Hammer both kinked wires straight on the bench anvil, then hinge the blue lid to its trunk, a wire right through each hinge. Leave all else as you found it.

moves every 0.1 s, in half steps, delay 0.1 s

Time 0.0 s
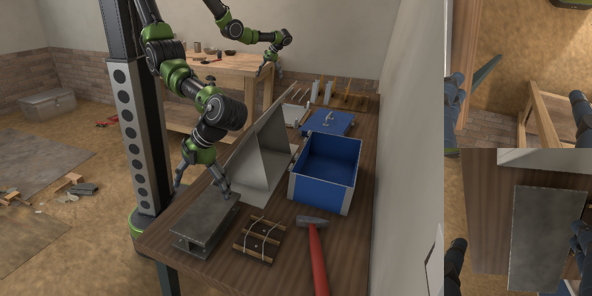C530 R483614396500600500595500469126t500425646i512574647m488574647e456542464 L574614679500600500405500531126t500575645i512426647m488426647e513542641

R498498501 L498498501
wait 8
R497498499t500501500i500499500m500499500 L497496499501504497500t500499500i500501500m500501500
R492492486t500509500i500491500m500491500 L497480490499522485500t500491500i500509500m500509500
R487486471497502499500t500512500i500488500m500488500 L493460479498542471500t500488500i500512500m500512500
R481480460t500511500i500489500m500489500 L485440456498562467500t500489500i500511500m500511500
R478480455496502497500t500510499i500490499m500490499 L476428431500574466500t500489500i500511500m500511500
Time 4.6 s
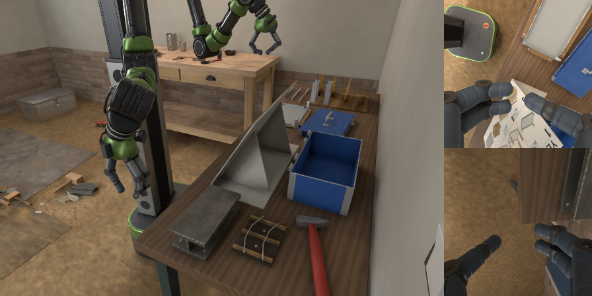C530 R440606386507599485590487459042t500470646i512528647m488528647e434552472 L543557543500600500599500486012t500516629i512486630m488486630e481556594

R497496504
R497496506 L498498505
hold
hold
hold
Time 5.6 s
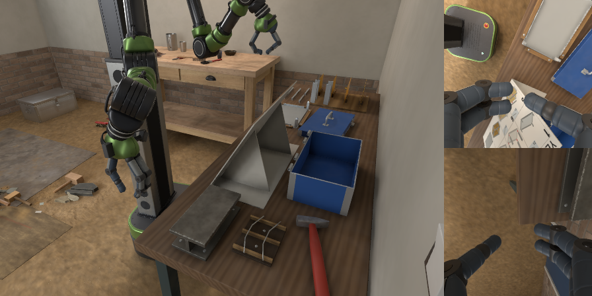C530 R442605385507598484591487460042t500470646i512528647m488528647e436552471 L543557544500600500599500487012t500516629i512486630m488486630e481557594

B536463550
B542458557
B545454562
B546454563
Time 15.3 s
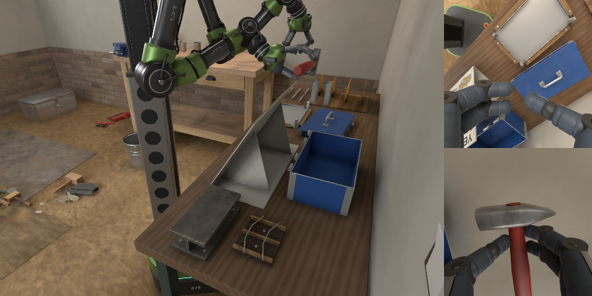C530 R567548469590502456506400508014t500483644i512514646m488515646e449554451 L577557544500600500597500525012t500516629i512486630m488486630e500557568

R453454653509450475500
R460466612506462481500
R474480566
Rt500527487i500477488m500476488
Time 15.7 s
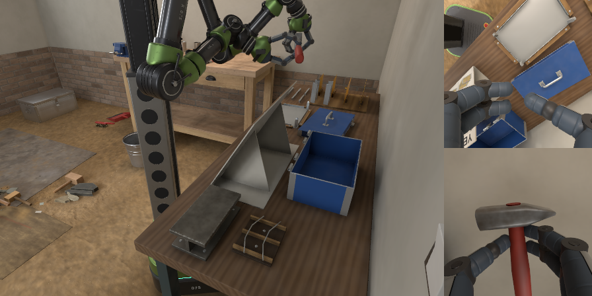C530 R561541493597491479491400503014t500484644i512514646m488515646e456553438 L577557544500600500597500525012t500516629i512486630m488486630e500557568

R495496512
hold
R497498504
hold
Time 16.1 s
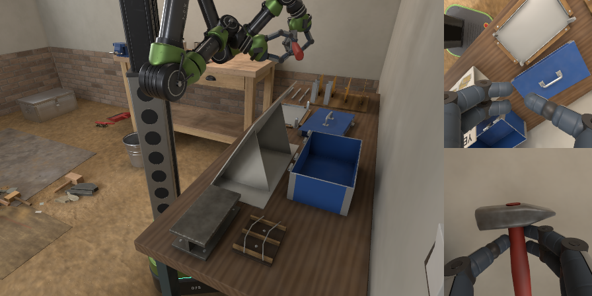C530 R560540496598489484489401502014t500483644i512514646m488515646e458552436 L577557544500600500597500525012t500516629i512486630m488486630e500557568

B497496496
B493489490
B487481482
B481473475
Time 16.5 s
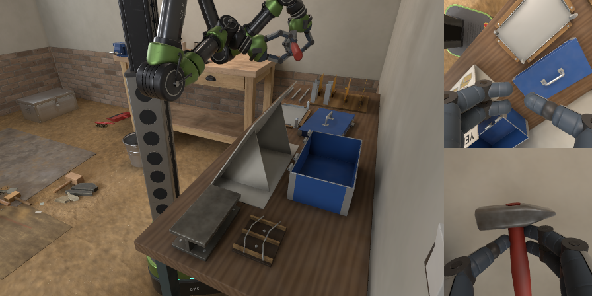C530 R559540493598489482489401503014t500483644i512514646m488515646e456552434 L577557540499600499597501523012t500516629i512486630m488486630e500557565

B476466468
B471459463
B467454457
B464450453
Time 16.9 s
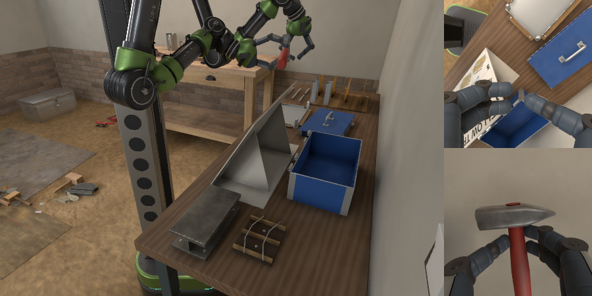C530 R542540462595489471489401504014t500483644i512514646m488515646e433552416 L565557507500600500599500512012t500516629i512486630m488486630e492557541

B461447449
B459444446
B457442445
B457442444
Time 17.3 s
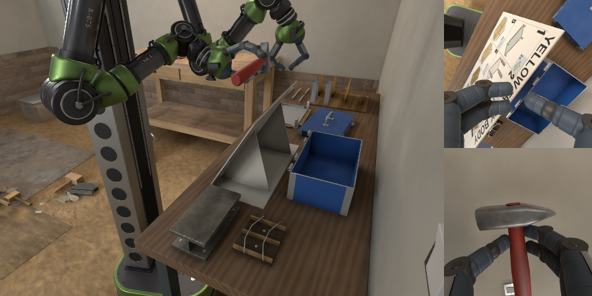C530 R520540431590489459490401505014t500483644i512514646m488515646e410552401 L549557472500600500600500498012t500516629i512486630m488486630e483557519

B457443445
B459444446
B461447450
B464451453
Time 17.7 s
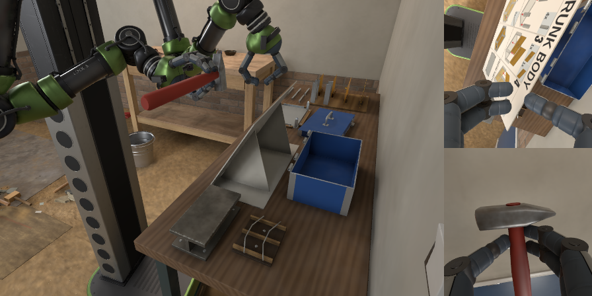C530 R487540396583489445491401507014t500483644i512514646m488515646e374552385 L523557433500600500598500483012t500516629i512486630m488486630e465557490

B468455458
B472460463
B477467469
B482475475
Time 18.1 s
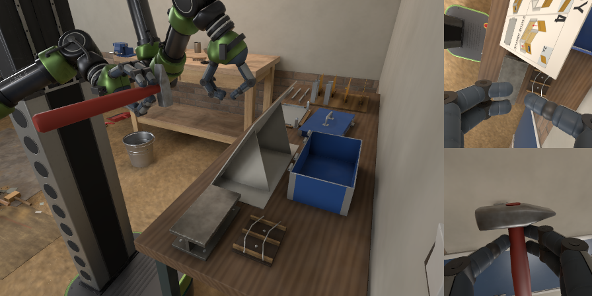C530 R460540375576489436492401508014t500483644i512514646m488515646e345553377 L499557407500600500596500471012t500516629i512486630m488486630e448557469

B488482483
B493490490
hold
hold
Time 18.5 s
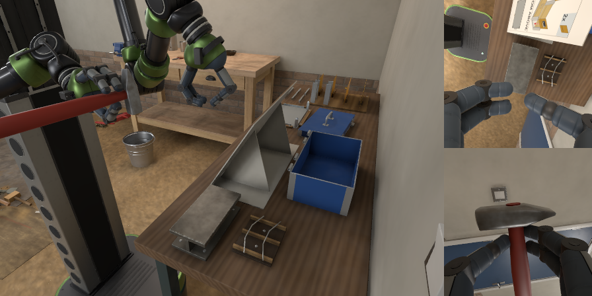C530 R449540368573489432492401508014t500483644i512514646m488515646e333553375 L490557398500600500594500467012t500516629i512486630m488486630e440557461

hold
hold
hold
hold
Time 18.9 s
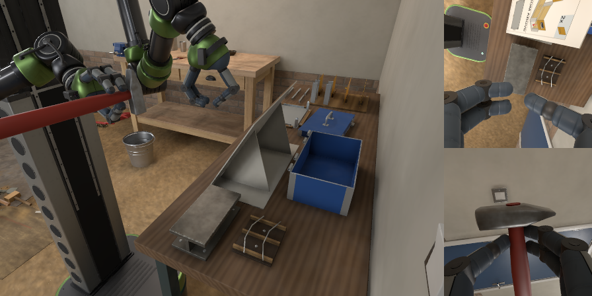C530 R451540369573489432492401508014t500483644i512514646m488515646e332552375 L491557399500600500594500467012t500516629i512486630m488486630e440557461

hold
hold
hold
hold
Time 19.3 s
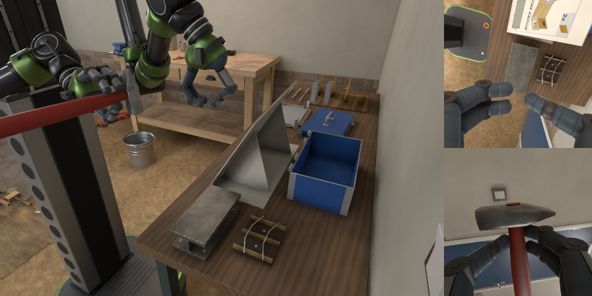C530 R450540368573489432492401508014t500483644i512514646m488515646e332552375 L490557398500600500594500467012t500516629i512486630m488486630e440557461

R499504503e500508500 L499506503e500508500
R497518504t500526488i500476488m500476488e500520500 L497518504e500520500
R496536502e500536500 L496538502e498538501
R497554504e497548499 L496554502e497550504
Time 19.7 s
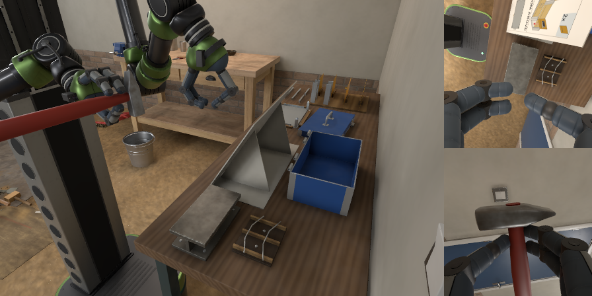C530 R450542368573489432492401508014t500483645i512514646m488515646e332553375 L491559399500600500594500467012t500516629i512486630m488486630e440557461

R499564503e497554499 L499564503e498558505
R499566503e497556499 L499566503e497560504
R499560503e498558501 L499562503e499560503
R498556501e500558500 L499558503e500558500
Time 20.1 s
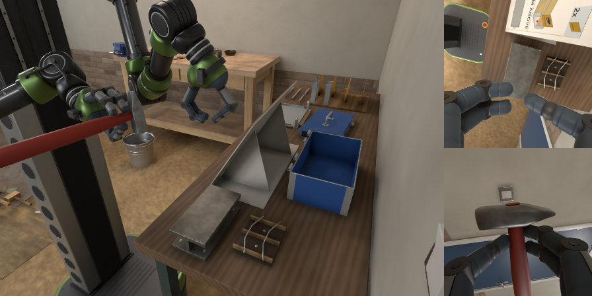C530 R450552368573489432492401508014t500483645i512513646m488515646e332561375 L491568399500600500594500467012t500516629i512486630m488486630e439565462

R496554502e501558502 L497556504e500558500
R496556502e501558502 L497556504e500558500
R499556503e501560502 L497556504e502558499
R499554503e501560502 L499554503e501558497
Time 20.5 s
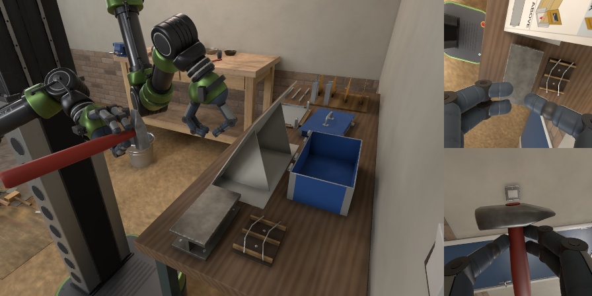C530 R450560368573489432492401508014t500483645i512513646m488515646e331570375 L491577399500600500594500467012t500516629i512486630m488486630e439574462

R499546503e504562503 L499548503e503556494
R499532503e504550503 L499534503e505544493
hold
hold
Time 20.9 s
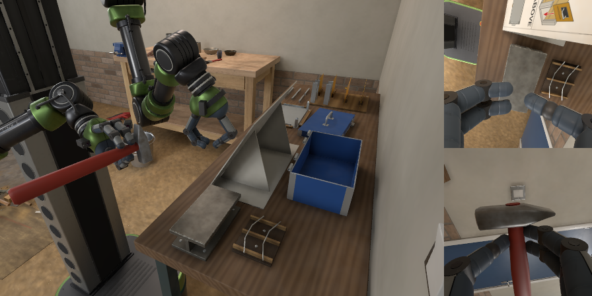C530 R450568368573489432492401508014t500483645i512513646m488515646e332580375 L491585399500600500594500467012t500516629i512486630m488486630e440584461

hold
hold
R491518491 L515528476501502502500
R485538481 L533556452502506504500
R478556468 L551580434503508505500
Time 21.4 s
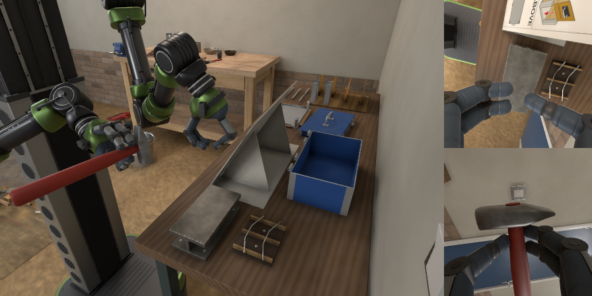C530 R450568368573489432492401508014t500483645i512513646m488515646e332580375 L491585398500600500594500467012t500516629i512486630m488486630e440584461

R477562465 L561590428503510505500
R474564464 L570592431500510504500
R475564466 L574594435500510504500
R475564466499502498500 L579594439500508504500
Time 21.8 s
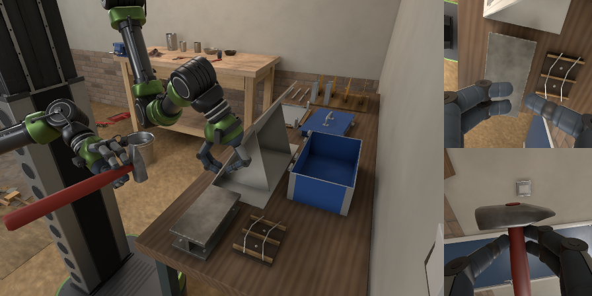C530 R446579362573489432492401508014t500483645i512513646m488515646e321575377 L501600386496600503592505462012t500516629i512486630m488486630e445582456

R475564466 L582594445500508504500
R475564466 L583594447500510504500
R475564466 L583596451500510504500
R475564466 L579600453500510504500
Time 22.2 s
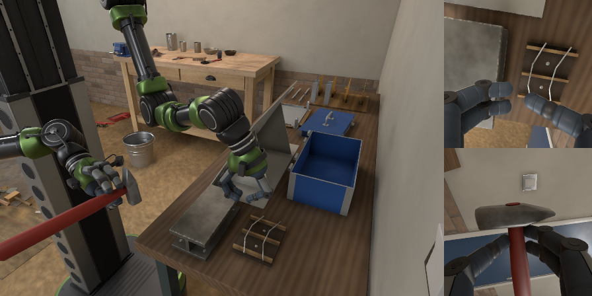C530 R443588357572488432491401509014t500483645i512513646m488515646e317573382 L512613378493600504591507458012t500516629i512486630m488486630e450578451

R476560468 L572598457500510504500
R482544475 L552574470
R489524488
L512518496
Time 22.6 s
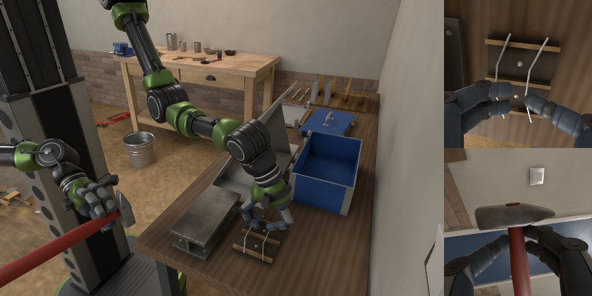C530 R440597352572488432491401509014t500483645i512513646m488515646e313571391 L523628371491599505588511454012t500516629i512486630m488486630e459571444

hold
hold
hold
hold
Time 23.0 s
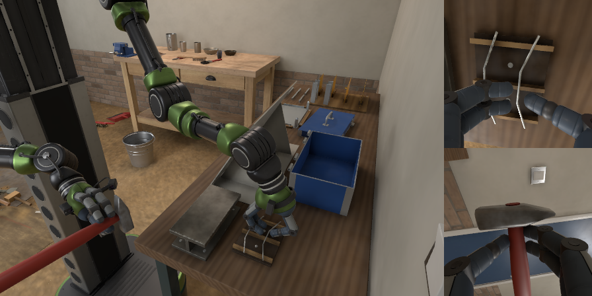C530 R439598351572488432491401509014t500483645i512513646m488515646e313571393 L525630370491599505588510453012t500516629i512486630m488486630e460570443

hold
hold
L498498501
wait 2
L499510503
L497522504500498500500
L497528504
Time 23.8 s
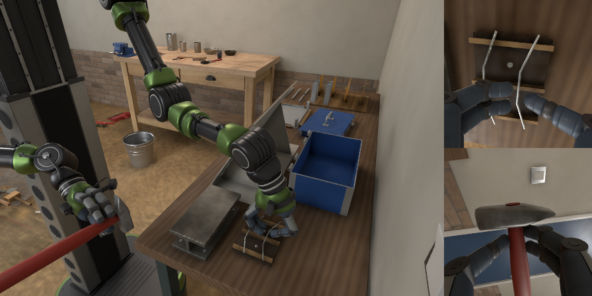C530 R439598351572488432491401509014t500483645i512513646m488515646e313571393 L525631370491599505588510453012t500516629i512486630m488486630e460570443

L497526504
hold
hold
L497508504
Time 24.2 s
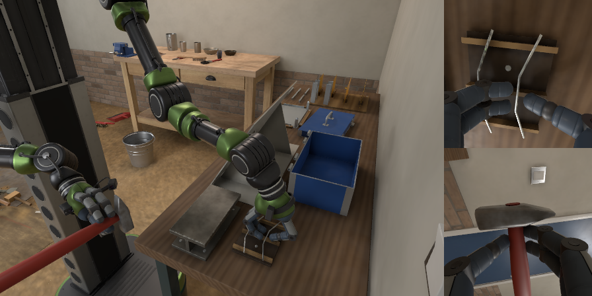C530 R439598351572488432491401509014t500483645i512513646m488515646e313571393 L525634370491599505588510454012t500515628i512486630m488486630e460570443

Lt500501502
hold
L496506505
Lt500498502i500504500m500504500
Lt500497501i500505500m500505500
Lt500497501i500505500m500505500
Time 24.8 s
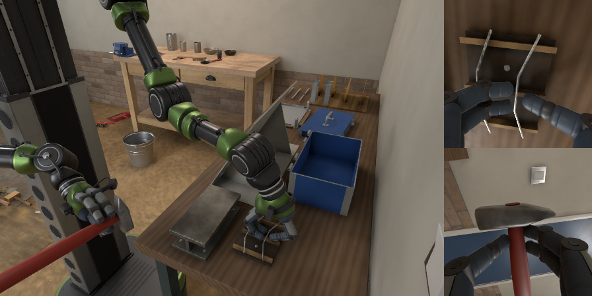C530 R439598351572488432491401509014t500483645i512513646m488515646e313571393 L525634370491600504588510454008t500513628i512487631m488487631e460570443

Lt500497501i500505500m500505500
Lt500497501i500505500m500505500
Lt500497502i500505500m500505500
Lt500497502
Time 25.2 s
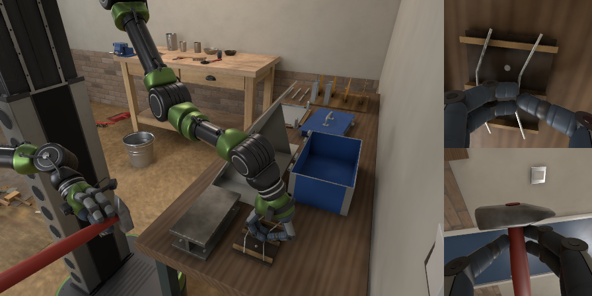C530 R439598351572488432491401509014t500483645i512513646m488515646e313571393 L525634370491600504588510454000t500508628i512493631m488493631e460570443

Lt500500501i500501499m500501499
Lt500497498i500504497m500504497
Lt500492494i500508495m500508495
Lt500490493i500510494m500510494
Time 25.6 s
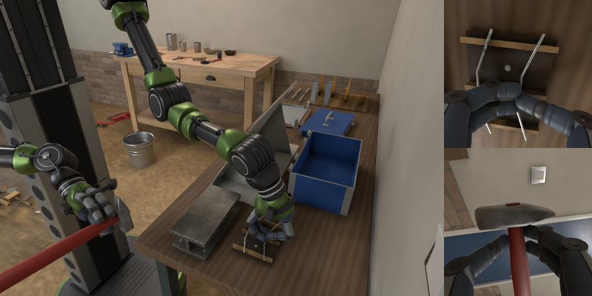C530 R439598351572488432491401509014t500483645i512513646m488515646e313571393 L525634370491600505588510454000t500506628i512495630m488495630e460570443

hold
Ri500476487m500477489
L497502504
L497494504
L497484504
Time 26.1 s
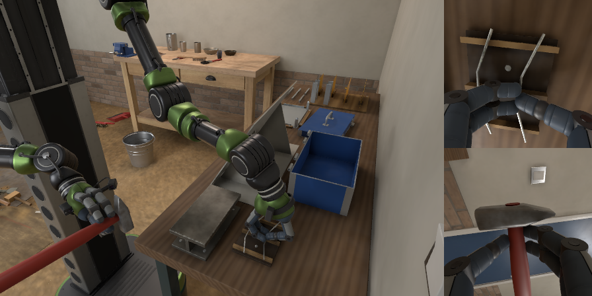C530 R439598351572488432491401509014t500483645i512513646m488515646e313571393 L525634370491599505588510454000t500506627i512495630m488495630e460570443

L499470503
L495456503
L471436502499494498500
L442420497496488497500
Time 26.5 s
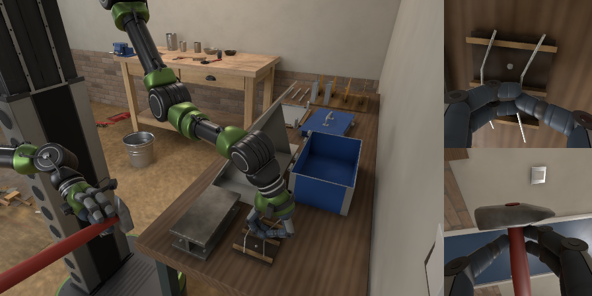C530 R439598351572488432491401509014t500483645i512513646m488514646e313571393 L524631370491599505588510454000t500506627i512495631m488495631e460570443

L409418495495484496500
L385430494495482496500
L369448493495482496500
L362464492495482496500
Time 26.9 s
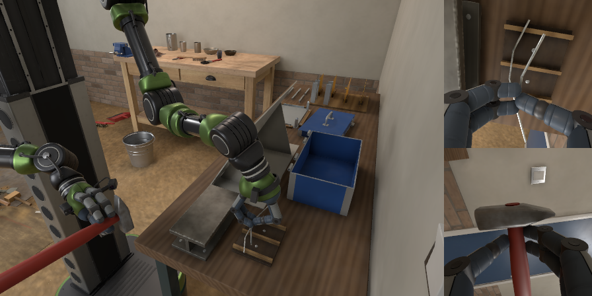C530 R439598351572488432491401509014t500483645i512513646m488514646e313571393 L513620369493600502591507460000t500506627i512495631m488495631e453575446

L359482492495484496500
L357494491495484496500
L358512493495482496500
L366522492495480496500
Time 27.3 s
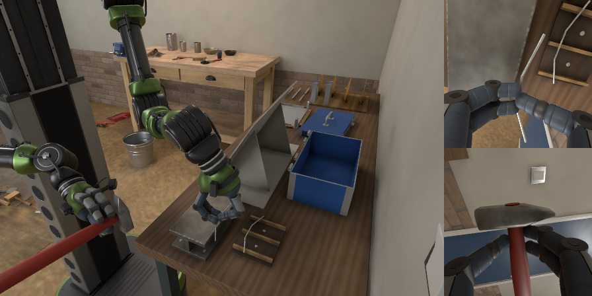C530 R439598351572488432491401509014t500483645i512513646m488514646e313571393 L492616367496600499595504468000t500506627i512495631m488495631e442580449

L402522496495484496500
L444514498
L476506502
hold
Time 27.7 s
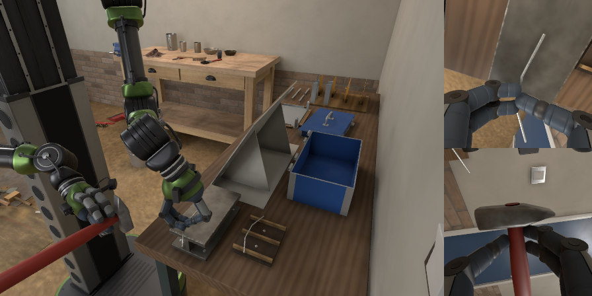C530 R439598351572488432491401509014t500483645i512513646m488514646e313571393 L475619366499600496597500477000t500506627i512495631m488495631e434582453

hold
hold
hold
hold
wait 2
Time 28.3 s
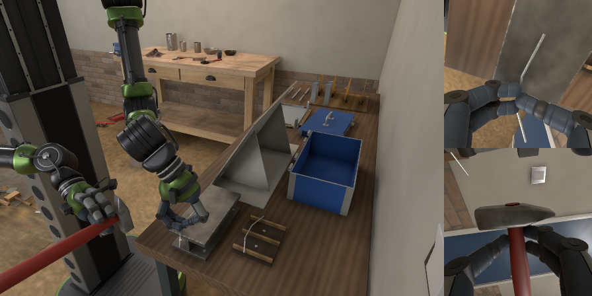C530 R439598351572488432491401509014t500483645i512513646m488514646e313571393 L474619366498600496597501477000t500506627i512495631m488495631e434582453

hold
L498508505502502499500t500493496i500508495m500508495
L498520505t500495497i500506496m500506496
L498524505t500496498i500505497m500505497
L498520505t500497499i500504497
Lt500498499m500504497
